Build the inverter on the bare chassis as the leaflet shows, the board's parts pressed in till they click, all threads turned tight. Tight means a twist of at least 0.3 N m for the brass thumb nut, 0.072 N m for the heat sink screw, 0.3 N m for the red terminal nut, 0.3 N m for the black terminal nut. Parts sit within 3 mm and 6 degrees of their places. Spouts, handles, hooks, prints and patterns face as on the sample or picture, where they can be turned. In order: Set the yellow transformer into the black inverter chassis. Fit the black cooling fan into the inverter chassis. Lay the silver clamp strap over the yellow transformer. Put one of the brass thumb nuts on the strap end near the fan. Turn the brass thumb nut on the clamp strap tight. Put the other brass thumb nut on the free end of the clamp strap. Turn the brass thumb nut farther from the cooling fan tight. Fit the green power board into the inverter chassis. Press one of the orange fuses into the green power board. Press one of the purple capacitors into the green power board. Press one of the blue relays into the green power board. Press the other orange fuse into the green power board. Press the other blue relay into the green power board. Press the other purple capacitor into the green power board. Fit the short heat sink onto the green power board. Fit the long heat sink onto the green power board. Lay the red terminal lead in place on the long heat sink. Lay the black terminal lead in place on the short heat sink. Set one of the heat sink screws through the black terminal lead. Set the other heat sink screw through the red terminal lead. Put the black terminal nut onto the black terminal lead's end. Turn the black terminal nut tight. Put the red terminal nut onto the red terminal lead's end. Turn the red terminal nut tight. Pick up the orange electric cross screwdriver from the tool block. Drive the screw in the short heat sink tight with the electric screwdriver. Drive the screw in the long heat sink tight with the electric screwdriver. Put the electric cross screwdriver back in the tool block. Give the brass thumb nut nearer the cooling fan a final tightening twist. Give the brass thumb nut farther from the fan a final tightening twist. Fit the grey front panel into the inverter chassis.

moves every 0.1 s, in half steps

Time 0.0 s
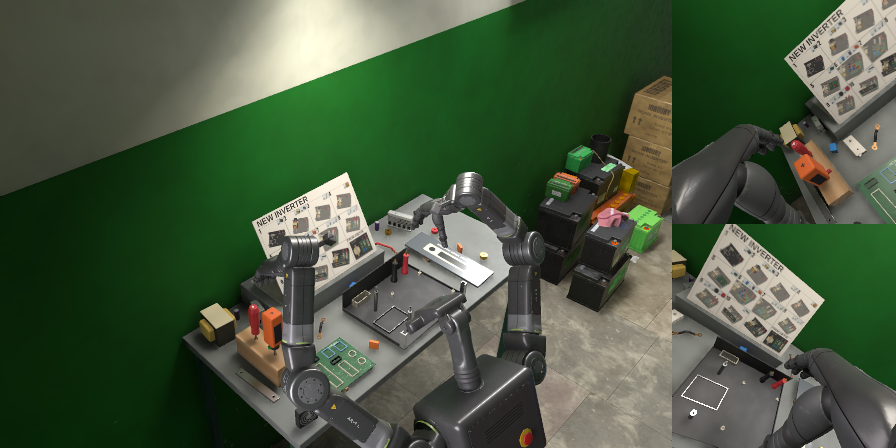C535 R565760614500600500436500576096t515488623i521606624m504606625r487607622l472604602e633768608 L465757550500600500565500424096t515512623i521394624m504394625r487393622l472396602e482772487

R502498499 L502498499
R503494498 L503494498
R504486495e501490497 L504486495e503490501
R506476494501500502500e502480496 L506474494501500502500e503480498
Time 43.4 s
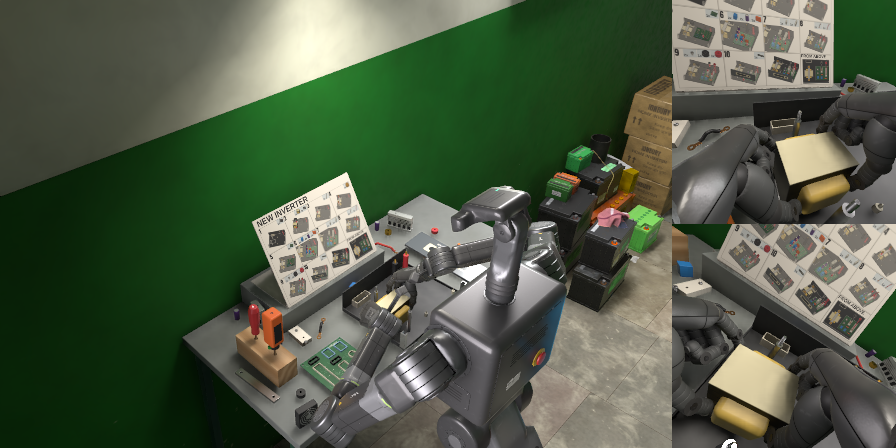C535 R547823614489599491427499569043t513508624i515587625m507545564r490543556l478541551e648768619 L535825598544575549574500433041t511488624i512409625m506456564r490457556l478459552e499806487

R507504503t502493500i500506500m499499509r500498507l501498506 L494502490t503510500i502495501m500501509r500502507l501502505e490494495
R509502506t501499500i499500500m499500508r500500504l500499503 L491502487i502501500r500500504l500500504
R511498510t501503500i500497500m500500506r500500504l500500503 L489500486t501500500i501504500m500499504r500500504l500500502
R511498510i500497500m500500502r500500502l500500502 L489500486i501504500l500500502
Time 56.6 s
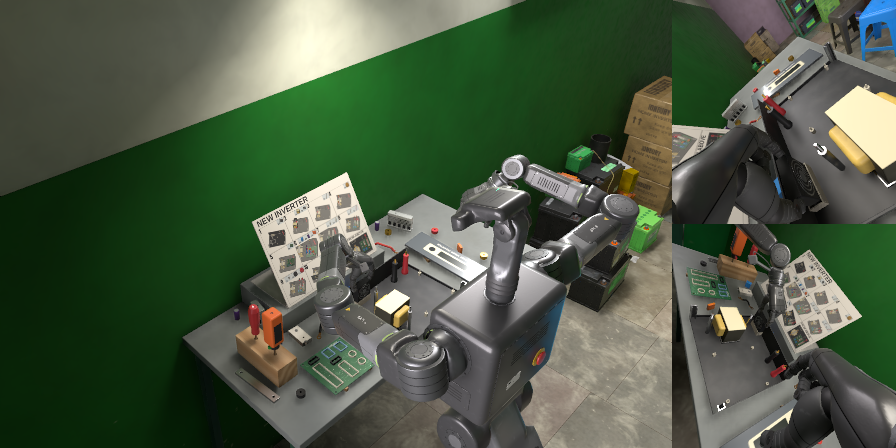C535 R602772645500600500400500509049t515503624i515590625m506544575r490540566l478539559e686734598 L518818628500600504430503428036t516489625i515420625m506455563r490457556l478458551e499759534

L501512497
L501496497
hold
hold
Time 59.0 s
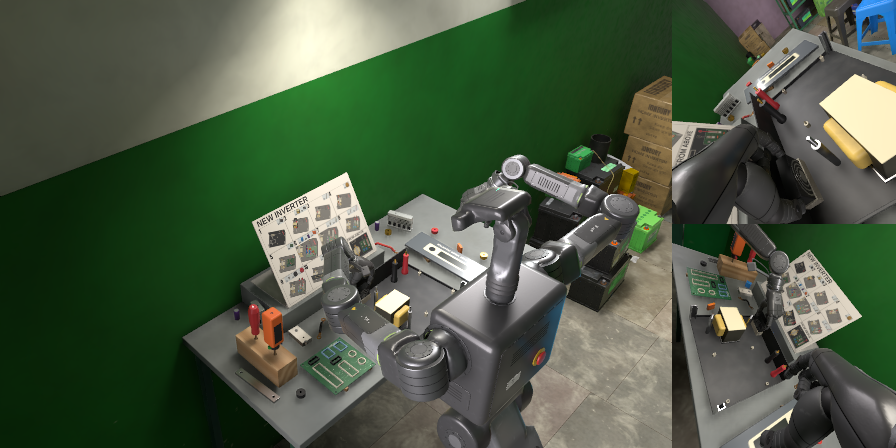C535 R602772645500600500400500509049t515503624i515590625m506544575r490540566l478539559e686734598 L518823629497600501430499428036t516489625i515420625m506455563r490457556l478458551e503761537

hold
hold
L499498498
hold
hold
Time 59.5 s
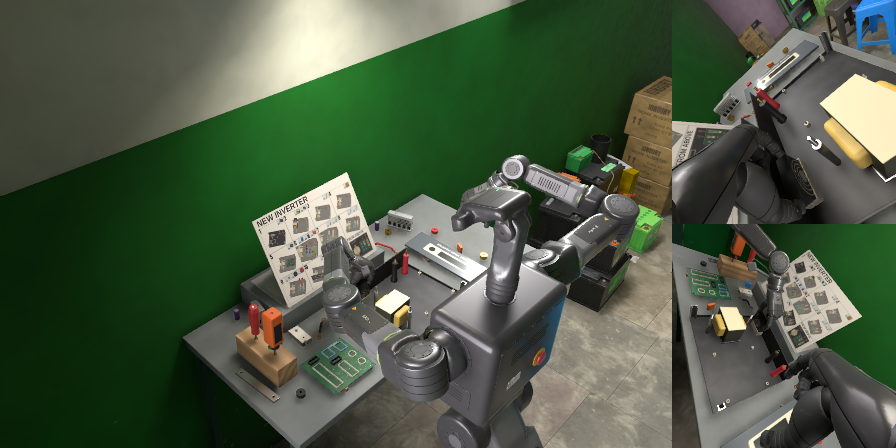C535 R602772645500600500400500509049t515503624i515590625m506544575r490540566l478539559e686734598 L518823629497600501430499428036t516489625i516420625m506455563r490457556l478458551e504761537

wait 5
Lt501476496i502521497
Lt500492500i500507500
L500502496t500501500i500499500
Lt500502500
Lt500502500i500499500
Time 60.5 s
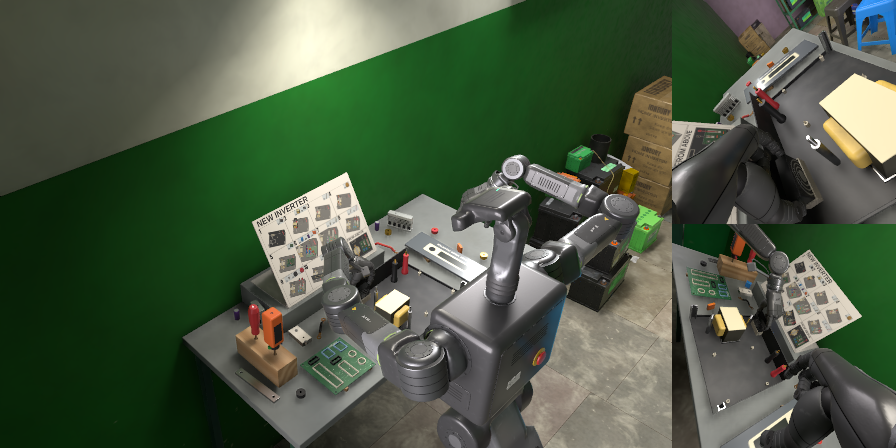C535 R602772645500600500400500509049t515503624i515590625m506544575r490540566l478539559e686734598 L518823628497600501430499428040t516491625i515418625m506455563r490457556l478458551e503761537

Lt500502500i500499500
L501498497t500505500i500495500m500501502r500501501l500501501
Li500493500m500501505r500500503
Lt499503500m500500506r500501504l501502505
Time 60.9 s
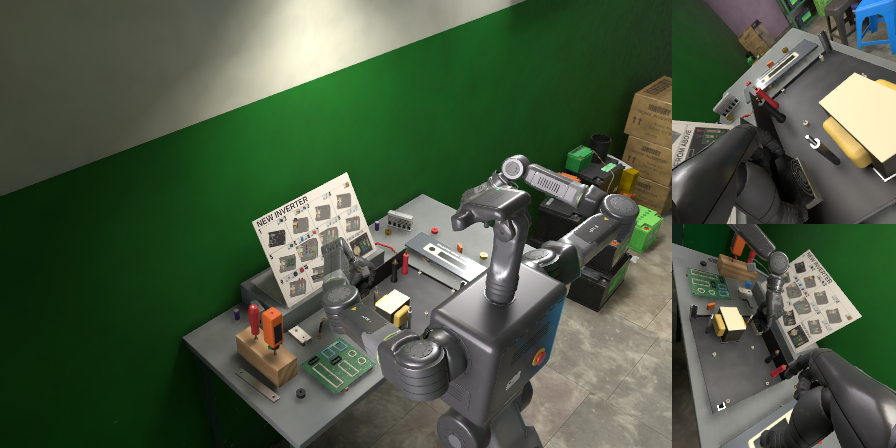C535 R602772645500600500400500509049t515503624i515590625m506544575r490540566l478539559e686734598 L518823629497600501430499428046t516495625i515413625m506456565r490458557l478459552e504761537

Lm500500506r500502507l501501503
Lm500500506l501501506
L501496497m500501505r500501504
Lr500500502l500501504
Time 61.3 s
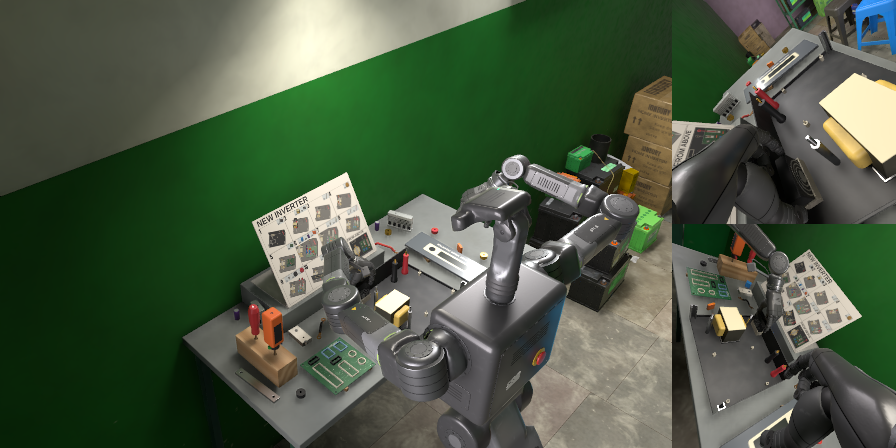C535 R602772645500600500400500509049t515503624i515590625m506544575r490540566l478539559e686734598 L518823629497600501430499428048t515496625i515411625m506456573r490460564l479460558e504761537

Lr500500502
hold
hold
L501470494
L500444488
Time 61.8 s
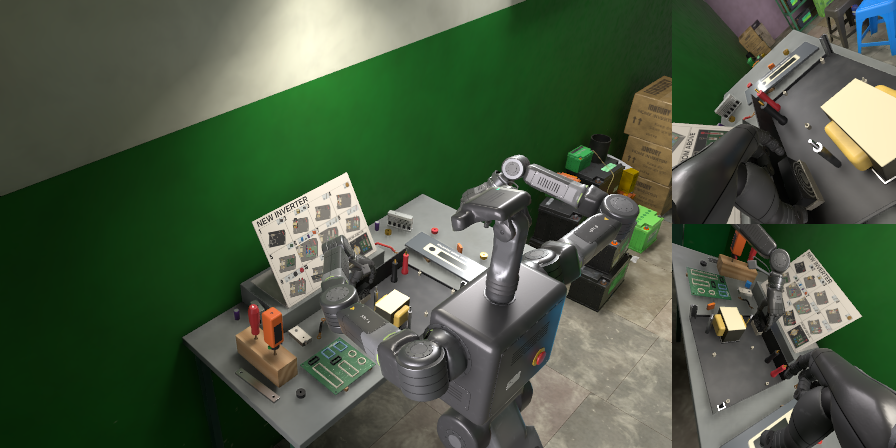C535 R602772645500600500400500509049t515503624i515590625m506544575r490540566l478539559e686734598 L518819628497600501430499428048t515496625i515411625m506456574r490460566l478461560e502760536

L499434465
L500438441
L487454420500498500500e416476435
L466478406e418484424
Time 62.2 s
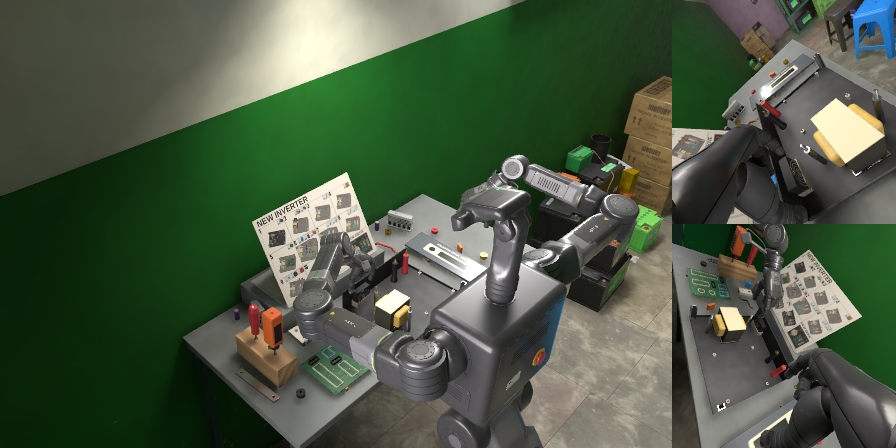C535 R602772645500600500400500509049t515503624i515590625m506544575r490540566l478539559e686734598 L516808615496600501431499428048t515496625i515411625m506456574r490460566l478461560e486755525

L450494399497500499500e426494414
L444502398497500499500e437500412
L444506401e445502407
L444508401
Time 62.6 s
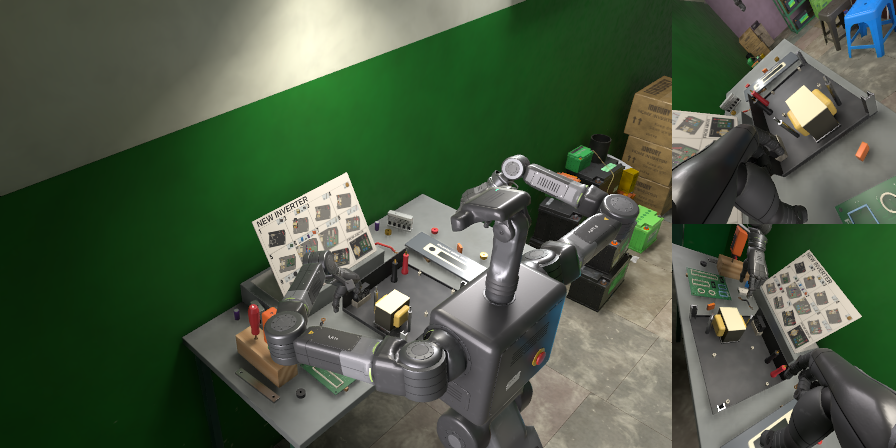C535 R602772645500600500400500509049t515503624i515590625m506544575r490540566l478539559e686734598 L504809594496600501431498428048t515496625i515411625m506456574r490460566l478461560e471754505

L444506401497498499500
L445506400
L444508398e473496403
L445508400497498499500
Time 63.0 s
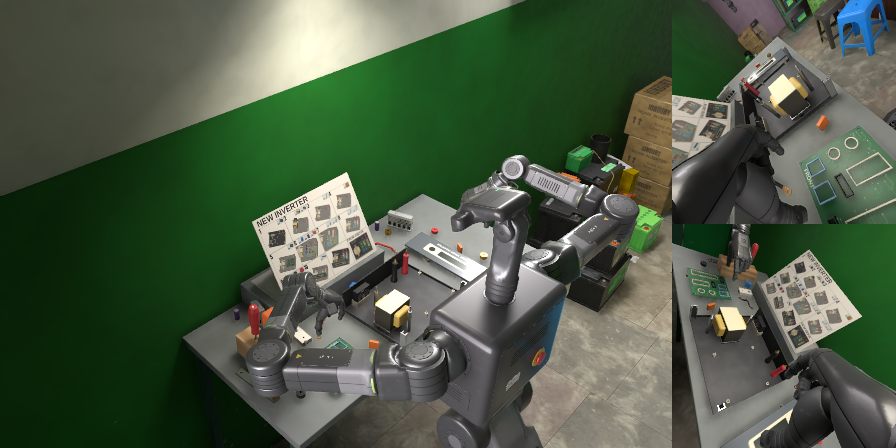C535 R602772645500600500400500509049t515503624i515590625m506544575r490540566l478539559e686734598 L492811573496600500432498427048t515496625i515411625m506456574r490460566l478461560e464755484

L446508401
L448510400
L448510400497498499500
L448508400e506488409
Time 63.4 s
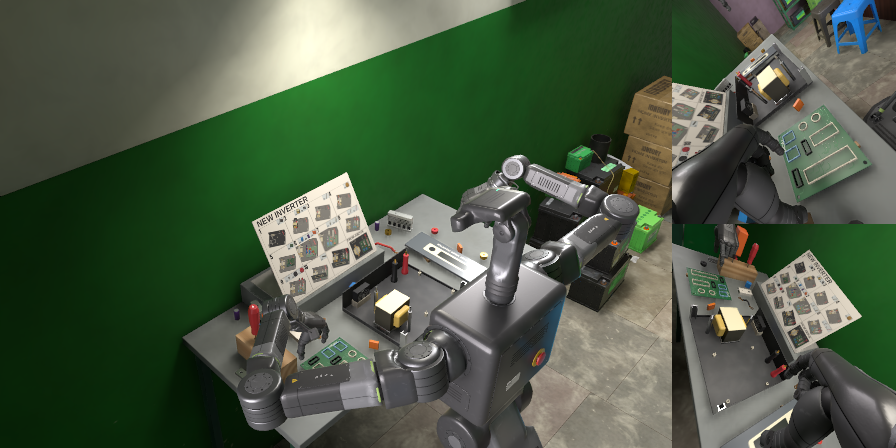C535 R602772645500600500400500509049t515503624i515590625m506544575r490540566l478539559e686734598 L482813554496600499433497426048t515496625i515411625m506456574r490460566l478461560e462754462

L447510399497498499500e511486410
L445510400e516486414
L436514415498498501500e516492433
L421518432e510492460
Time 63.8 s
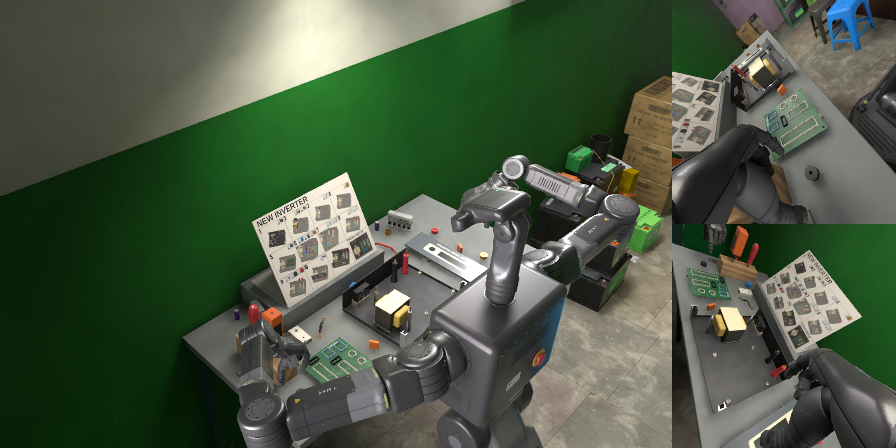C535 R602772645500600500400500509049t515503624i515590625m506544575r490540566l478539559e686734598 L468816532496600498434496425048t515496625i515411625m506456574r490460566l478461560e465752444

L407522467497500499500e499504503
L399524510497500499500e488516548
L402526539
L406524550
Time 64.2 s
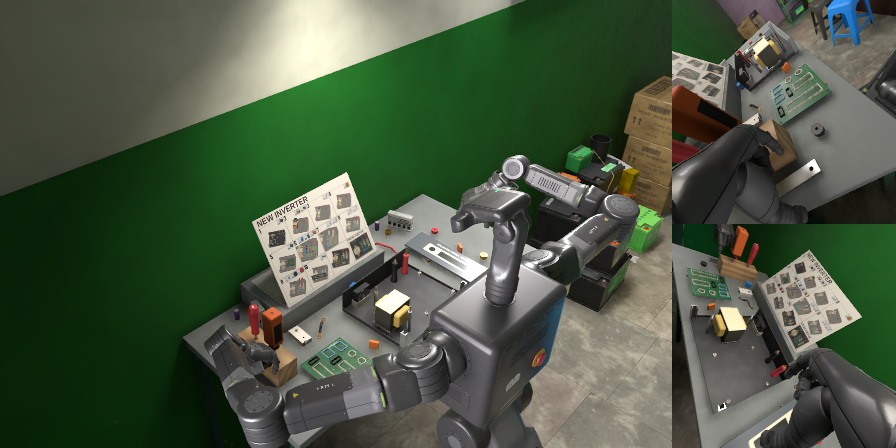C535 R602772645500600500400500509049t515503624i515590625m506544575r490540566l478539559e686734598 L450820533497600497434496425048t515496625i515411625m506456574r490460566l478461560e464754451

L428524544
L456526528
L480518513
hold
